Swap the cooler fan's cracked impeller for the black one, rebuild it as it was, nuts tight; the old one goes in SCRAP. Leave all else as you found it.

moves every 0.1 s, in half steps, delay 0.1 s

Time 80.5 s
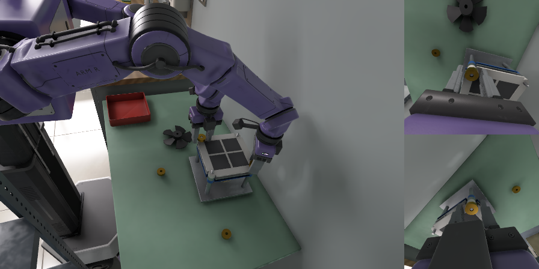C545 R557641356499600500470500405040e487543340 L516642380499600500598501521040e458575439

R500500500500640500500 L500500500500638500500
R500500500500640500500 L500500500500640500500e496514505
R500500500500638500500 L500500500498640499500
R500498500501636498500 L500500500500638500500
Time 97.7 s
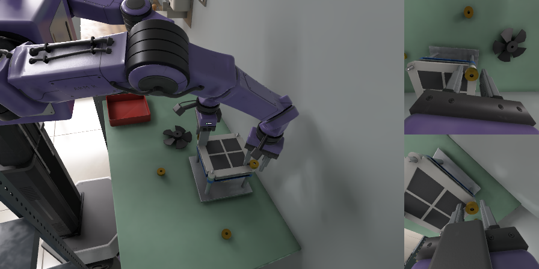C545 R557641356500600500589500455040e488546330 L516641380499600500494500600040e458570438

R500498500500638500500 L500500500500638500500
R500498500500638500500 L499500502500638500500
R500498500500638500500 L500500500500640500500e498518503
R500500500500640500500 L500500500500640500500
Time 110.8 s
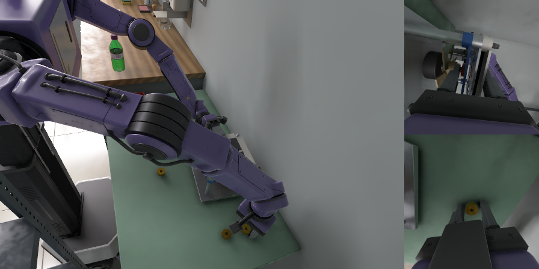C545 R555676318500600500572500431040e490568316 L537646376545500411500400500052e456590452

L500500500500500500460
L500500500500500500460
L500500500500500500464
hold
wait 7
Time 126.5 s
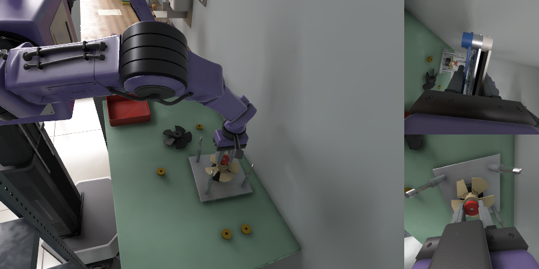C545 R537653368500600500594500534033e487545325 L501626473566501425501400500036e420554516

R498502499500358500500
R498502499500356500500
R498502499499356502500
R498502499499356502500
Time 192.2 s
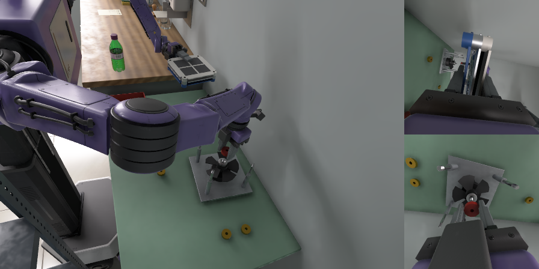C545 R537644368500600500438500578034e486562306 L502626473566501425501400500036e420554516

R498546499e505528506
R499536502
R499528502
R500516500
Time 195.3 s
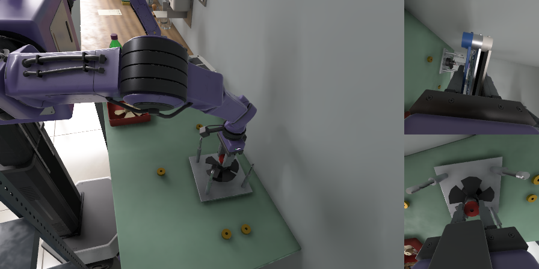C545 R537653368500600500531500405034e488547321 L502626473566501425501400500036e420554516

R497502498502638501500
R497502498502638501500
R497500498502632501500e494474542
R497500498500596500500
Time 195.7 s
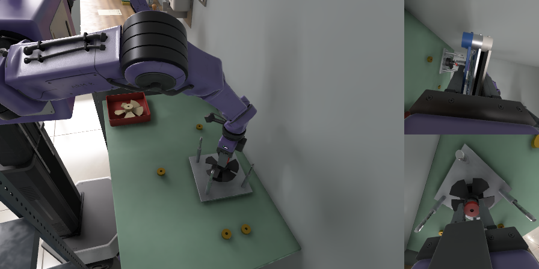C545 R537653368500600501446501416034e487543328 L502626473566501425501400500036e420554516

R498500499500554500513
hold
R500500500500504500500
hold
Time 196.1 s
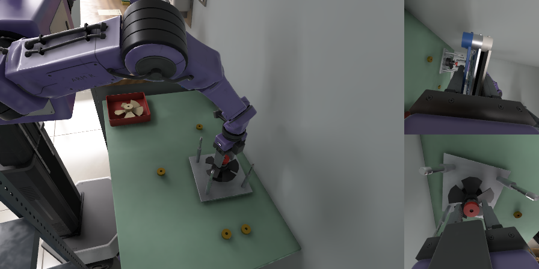C545 R537653367500600501422500438047e486540332 L502626473566501425501400500036e420554516

R499500502500492500500
R497500500500456500500
R497500500500414500500e505518466
R498500499500380500500
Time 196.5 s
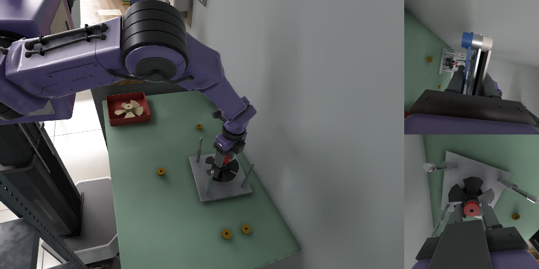C545 R537653368500600500426500433047e486541332 L502626473566501425501400500036e420554516

R500500497500366500500
R501500498500362500500e505532456
R500500500500362500500
R500500500500362500500
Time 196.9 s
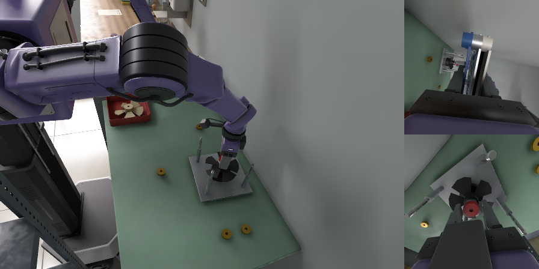C545 R536653368500600500497500400047e487545325 L502626473566501425501400500036e420554516

R498498499500362500500e503532465
R498498499500362500500
R498500499500362500500e500534466
R500500500500362500500
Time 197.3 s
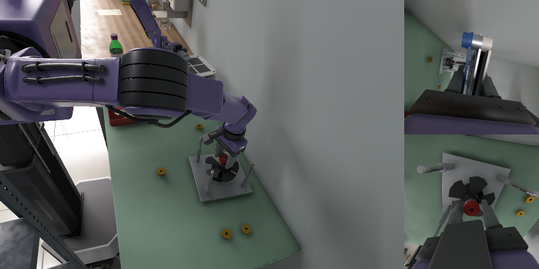C545 R536653368499600500568501427047e488550319 L502625473566501425501400500036e420554516

R500500500500362500500
R500500500500362500500e499530477
R500500500500362500500
R498500499500362500500
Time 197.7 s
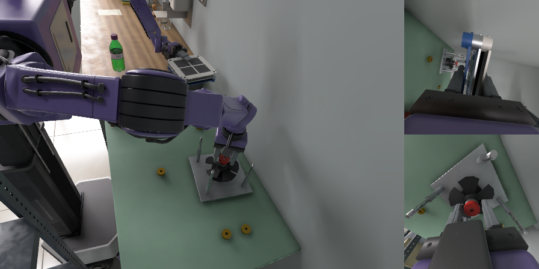C545 R536653368499600500599501487047e488555315 L502626473566501425501400500036e420554516

R500500500500362500500e497526480
R498500499500362500500
R498500499500362500500e497530480
R500500500501362498500
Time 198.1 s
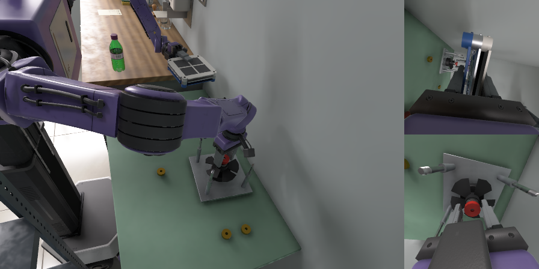C545 R536653368500600499573501568047e488559312 L502626473566501425501400500036e420554516

R500500500501362498500
R500500500500360500500e495524484
R500498500500360500500
R498500499500362500500
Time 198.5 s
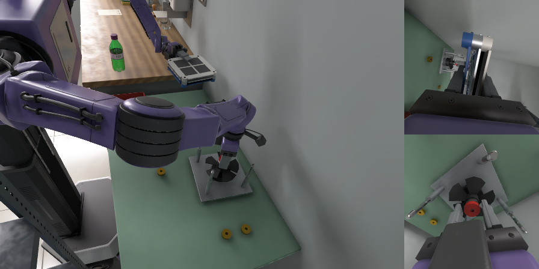C545 R536653368500600500504500600047e487563309 L502625473566501425501400500036e420554516

R500500500500368500500e497520490
R498500499500406500500
R500498500500448500500
hold
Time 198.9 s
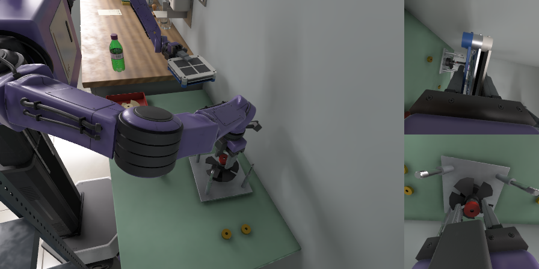C545 R536653368500600500444500583047e487567307 L502626473566501425501400500036e420554516

R500500500500494500460
R500500500500498500460
R498500499500500500461
hold
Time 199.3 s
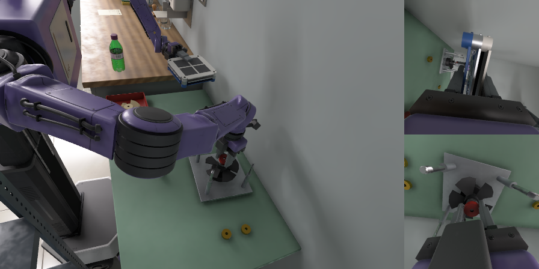C545 R537653368500600500437500578034e487567307 L502626473566501425501400500036e420554516

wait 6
R498500499500544500500
R498500499500588500500e500490503
R498500499500622500500
R498500499500634500500
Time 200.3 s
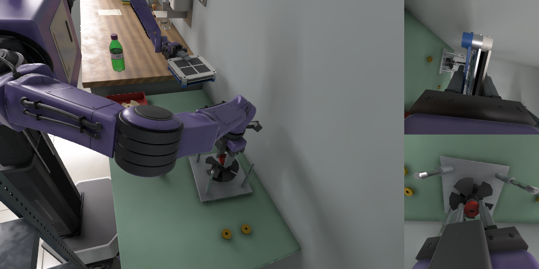C545 R537653368500600500453500588034e487566308 L502626473566501425501400500036e420554516

R498500499500638500500e501478508
R500500497500640500500
R500500497500640500500
R500500497500638500500e502476514
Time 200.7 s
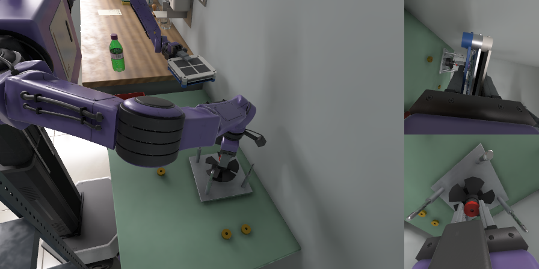C545 R536653368500600500517500598034e487563309 L502626473566501425501400500036e420554516

R500500497500638500500
R500500497500638500500e501476513
R500500497500640500500
R500500497498640499500e501474518
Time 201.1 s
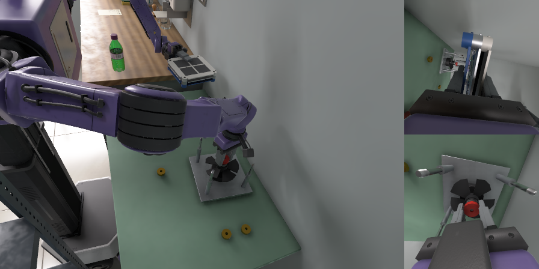C545 R537653368499600500587501549034e488559312 L502626473566501425501400500036e420554516

R500500497498640499500
R500500497498638499500
R498500496498638499500e501472523
R498500496498638499500
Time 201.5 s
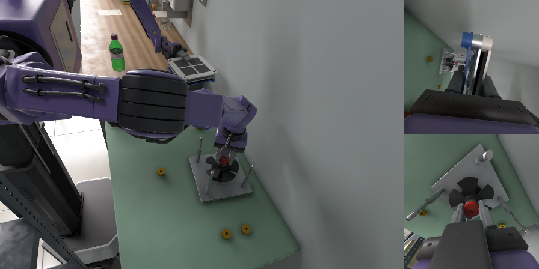C545 R537653368499600500596501473034e488554315 L502626473566501425501400500036e420554516

R498500496498640499500
R498500496498640499500e499468532
R498500496498640499500
R497500498500638500500
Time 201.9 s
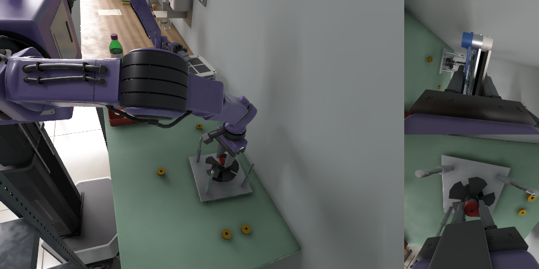C545 R537653368499600501549501413034e488550320 L502626473566501425501400500036e420554516

R497500498500638500500e497470538
R497500498500638500500
R497500498500640500500
R498500499500640500500e494472548
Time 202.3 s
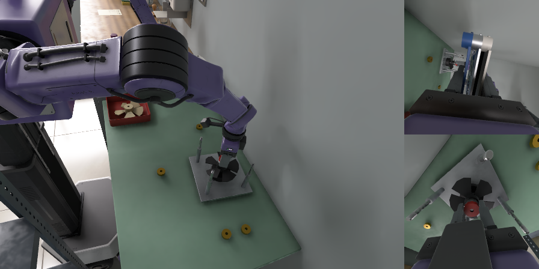C545 R537653368500600501473501404034e487545325 L502626473566501425501400500036e420554516

R498500499500638500500
R498500499500632500500
R498500499500594500500
R498500499500554500513
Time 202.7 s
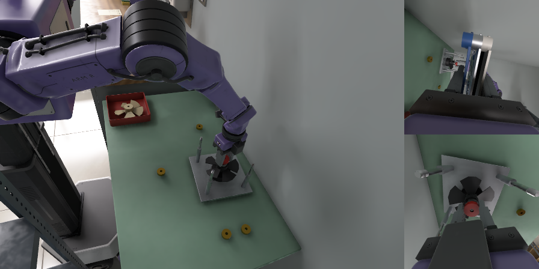C545 R537653368500600501413501451034e486540333 L502626473566501425501400500036e420554516

hold
hold
hold
R500498500500492500500
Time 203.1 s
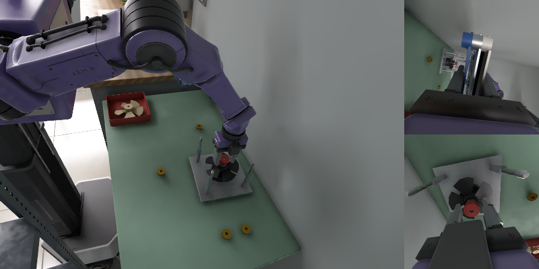C545 R536653368500600501404500473047e486539336 L502626473566501425501400500036e420554516

R500500500500454500500e504510478
R500500500500412500500
R498500499500380500500
R500498497500368500500e508526452
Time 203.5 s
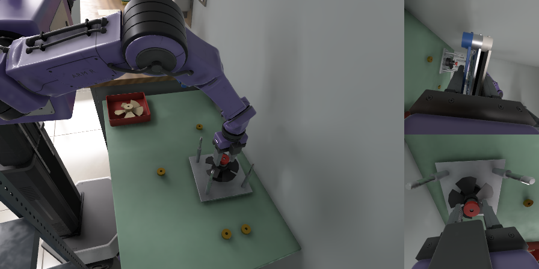C545 R536653368500600501408500461047e486540334 L502626473566501425501400500036e420554516

R498500499500364500500
R500500500498362499500e506532452
R500500500498362499500
R498500499500362500500
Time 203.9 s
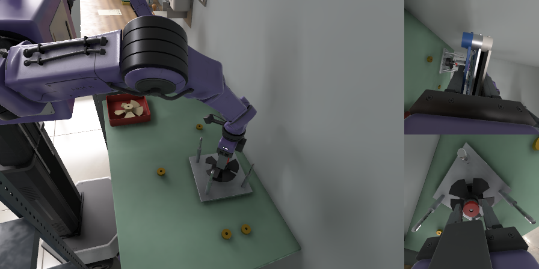C545 R536653368500600501467500405047e487544326 L502625473566501425501400500036e420554516

R498500499500362500500
R498500499500362500500e503534465
R500500500500362500500
R500500500500362500500
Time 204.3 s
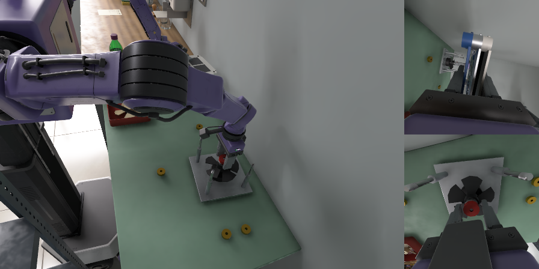C545 R536653368500600500544500410047e488549320 L502625473566501425501400500036e420554516

R500500500500362500500e502534474
R500498500500362500500
R498500499500362500500
R500498500500360500500e500530480
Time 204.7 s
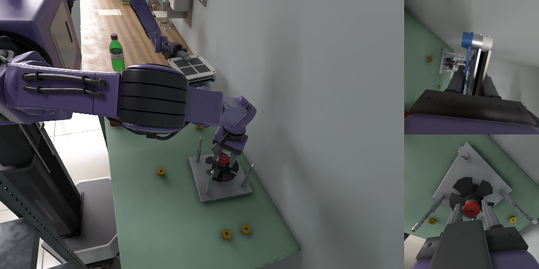C545 R536653368499600500594501467047e488554315 L502626473566501425501400500036e420554516

R498500499500360500500
R500500500500362500500
R501500498500362500500e495528479
R500500500500362500500
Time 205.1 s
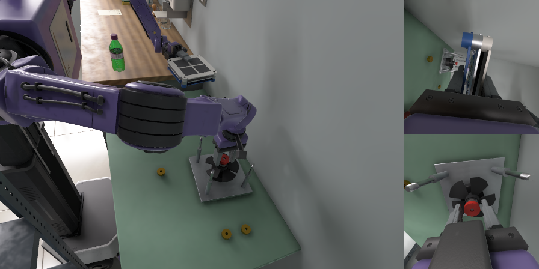C545 R536653368499600500590501544047e488559312 L502626473566501425501400500036e420554516

R500500500500362500500
R500500500501362498500
R498500499500360500500e495522484
R498498499500360500500
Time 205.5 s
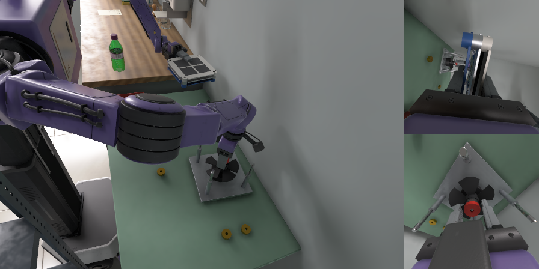C545 R537653368500600499533501594047e487563310 L502626473566501425501400500036e420554516

R498500499500362500500
R500500500500370500500e497522490
R500500500500406500500
R500500500500446500500
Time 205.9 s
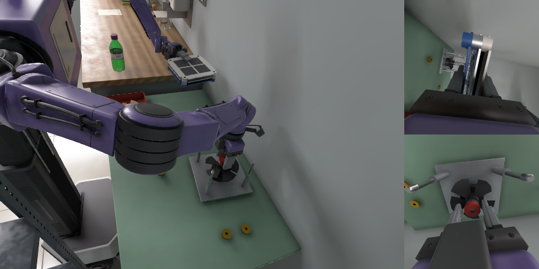C545 R537653368500600500457500590047e487566308 L502626473566501425501400500036e420554516

hold
R498498499500494500460
R498498499500500500460
R498498499500502500466
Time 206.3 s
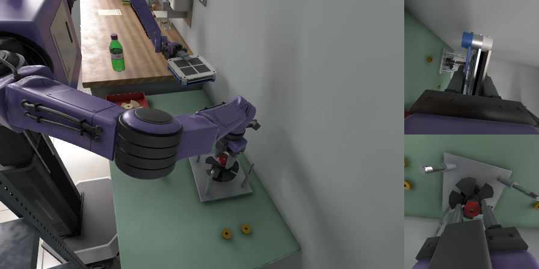C545 R536653368500600500437500578034e487568307 L502625473566501425501400500036e420554516

hold
hold
hold
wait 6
R498498499500542500500
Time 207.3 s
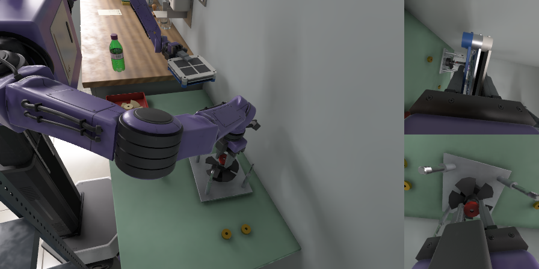C545 R537653368500600500437500578034e487568307 L502626473566501425501400500036e420554516

R498498499500586500500e500488503
R498498499500622500500
R498498499500636500500
R498498499500638500500e503480510
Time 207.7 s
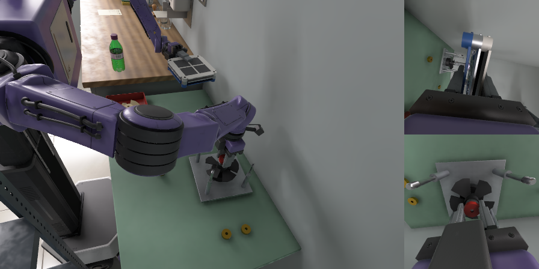C545 R536653368500600500460500592034e487566308 L502626473566501425501400500036e420554516

R497498498500638500500
R497498498500638500500
R498498496500640500500e502476511
R498498496500640500500
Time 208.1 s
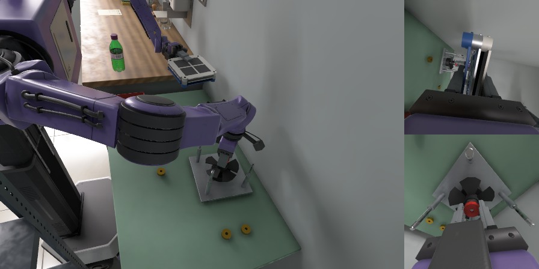C545 R536653368500600500536500593034e487562310 L502626473566501425501400500036e420554516

R498498496500640500500
R498498496500638500500e501472516
R498498496498638499500e501474516
R498498496498640499500
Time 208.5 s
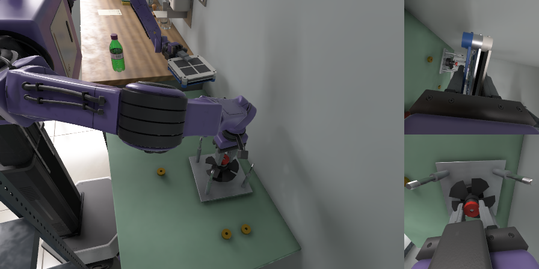C545 R537654368499600500595501531034e488558313 L502626473566501425501400500036e420554516

R498498496498640499500
R497498498500640500500e499468522
R497498498500638500500
R495498496500638500500e499472524
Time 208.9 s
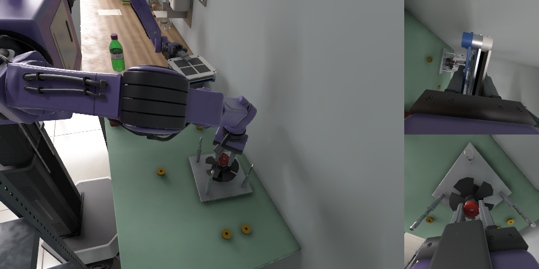C545 R537654368499600500589501454034e488554316 L502626473566501425501400500036e420554516

R495498496500638500500
R495498496500640500500e499470529
R495498496500640500500
R495498496500640500500
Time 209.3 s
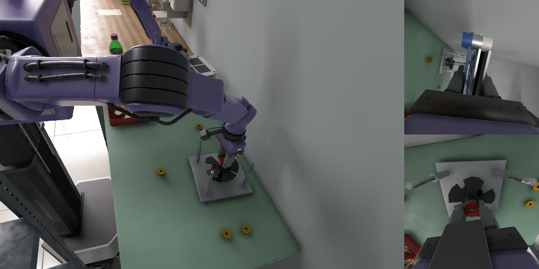C545 R537654368500600501531501405034e488549320 L502626473566501425501400500036e420554516

R495498496500638500500e496470539
R497498498499638502500
R497498498500638500500
R497498498500638500500e493472547
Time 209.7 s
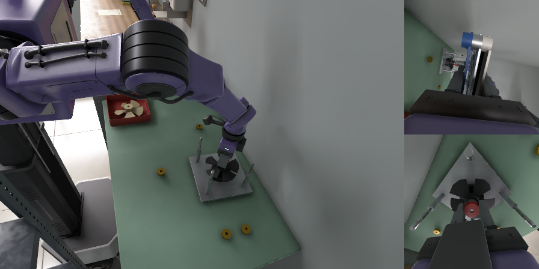C545 R537654368500600501455501411034e487544327 L502626473566501425501400500036e420554516

R497498498500632500500
R497498498500596500500
R497498498500554500513
hold
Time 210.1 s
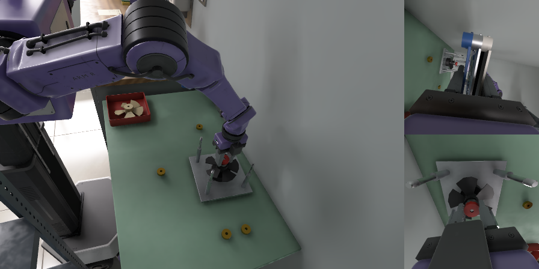C545 R537654368500600501407500464034e486540334 L502626473566501425501400500036e420554516

hold
hold
R500500500500492500500
R500500500500456500500
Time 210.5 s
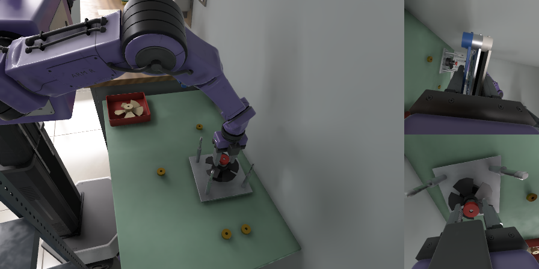C545 R536654367500600501404500472047e486539335 L502625473566501425501400500036e420554516

R500500500500414500500e505516466
R498498499500380500500
R498498499500366500500e508528452
R498500499500362500500
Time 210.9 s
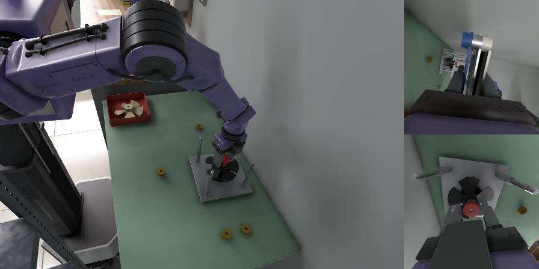C545 R536654368500600501421500439047e486541331 L502626473566501425501400500036e420554516

R500500500500362500500e506532455
R500500500500362500500
R500500500500362500500e504534458
R498500499500362500500
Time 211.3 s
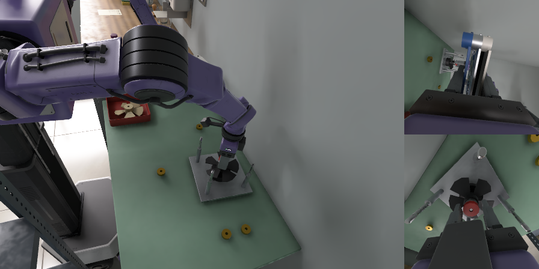C545 R536654368500600500487500401047e487546324 L502626473566501425501400500036e420554516

R498500499500362500500
R498500499500362500500e501532468
R500500500500362500500
R500500500500362500500e499532472
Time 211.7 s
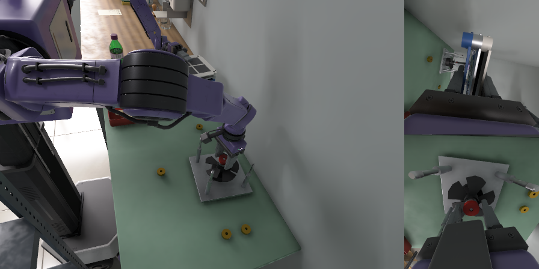C545 R536654367499600500561501420047e488551318 L502625473566501425501400500036e420554516

R500500500500362500500
R500498500500362500500e498530476
R498500499500362500500
R498500499500362500500
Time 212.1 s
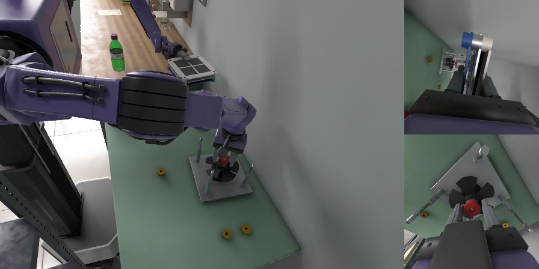C545 R536654368499600500599501486047e488556314 L502626473566501425501400500036e420554516

R498500499500362500500e497528480
R500500500500362500500
R500498500501360498500
R500500500501360498500e498526486
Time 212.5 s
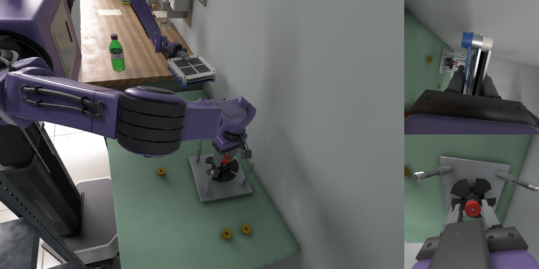C545 R536654367499600499585501552047e488561311 L502626473566501425501400500036e420554516

R498500499500360500500
R498500499500362500500
R500500500500362500500e497526488
R500498500500362500500
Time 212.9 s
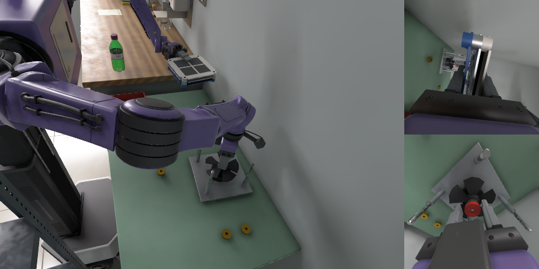C545 R536654367500600500523500597047e487564309 L502626473566501425501400500036e420554516

R500500500500368500500
R500498500500406500500
R498500499500448500500
hold
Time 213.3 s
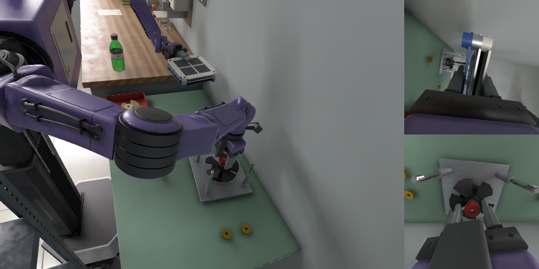C545 R536654368500600500444500583047e487567307 L502626473566501425501400500036e420554516

R498500499500494500460
R500500500500498500460
R500500500500500500460
R500500500500500500490
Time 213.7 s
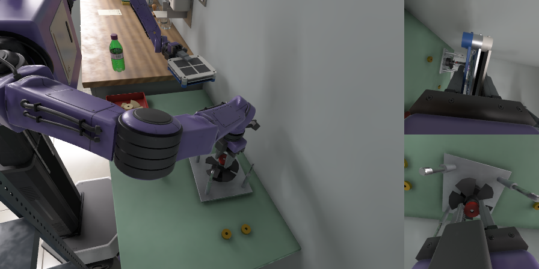C545 R536653367500600500437500578035e487568307 L502626473566501425501400500036e420554516

R500500500500500500490
R500500500500500500490
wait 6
R502502501
hold
hold
hold
L500498500498500499500
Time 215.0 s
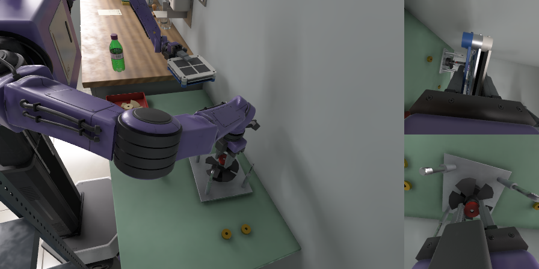C545 R536653367500600500437500578034e487568307 L501625473566501425500400500036e420554516

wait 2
R502502501500544500500
R502502501500588500500e500492503
R502502501501624498500
R502502501501636498500 L503500500
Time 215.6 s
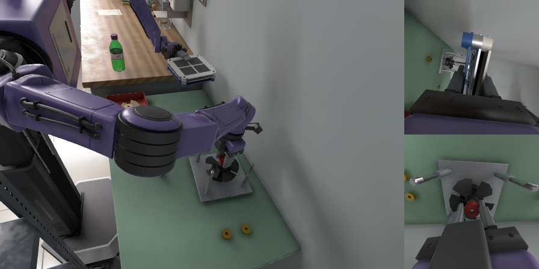C545 R536653368500600500460500592034e487567308 L501625473566500425500400500036e420554516

R503502500501638498500e503480510
R503502500500638500500
R501502498500638500500
R502502497500640500500e502478511
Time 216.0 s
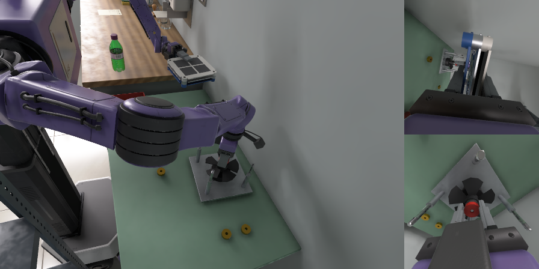C545 R536654368500600500526500597034e487564309 L501625473566500425500400500036e420554516

R502502497500640500500 L500498500
R502502497500640500500e502482511
R501502496501640498500
R501502496500640500500
